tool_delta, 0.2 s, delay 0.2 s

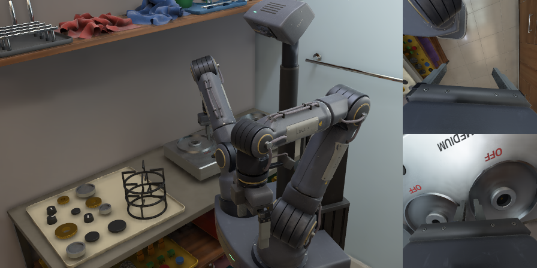R 2 877 1769, 0 100 0, -94 0 -33, 19. L 84 613 771, 0 100 0, 30 0 -95, 110. Base. Camera 1781, -2 44 90, 100 5 0

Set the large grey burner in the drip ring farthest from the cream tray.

R508551470500497493550 L500500500 B500500500
